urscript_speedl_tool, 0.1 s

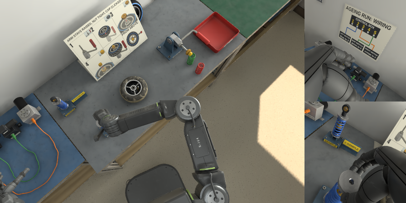R -255 955 191, -17 98 -12, -60 0 80, 37, tips 12 13 104, 20 63 105, 5 63 105, -9 36 47, -18 35 43. L -472 707 -27, -5 54 84, 99 -5 10, 81, tips 13 10 103, 18 -89 104, 3 -89 105, -11 -90 102, -24 -88 86. Base. Camera 1125, -1 96 29, 100 1 0

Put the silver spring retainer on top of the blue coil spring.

speedl(in_tool([-0.012, 0.002, 0.056, 0.00, 0.00, 0.00]), a=5) # right
rq_move(185) # right
set_thumb([0.000, 0.000, 0.000]) # right
set_index([0.000, 0.000, 0.000]) # right
set_middle([0.000, 0.000, 0.000]) # right
set_ring([0.000, 0.000, 0.000]) # right
set_little([0.000, 0.000, 0.000]) # right
speedl(in_tool([0.000, 0.000, 0.000, 0.00, 0.00, 0.00]), a=5) # left
rq_move(0) # left
set_thumb([0.000, 0.000, 0.000]) # left
set_index([0.000, 0.000, 0.000]) # left
set_middle([0.000, 0.000, 0.000]) # left
set_ring([0.000, 0.000, 0.000]) # left
set_little([0.000, 0.000, 0.000]) # left
set_base([0.000, 0.000, 0.00])
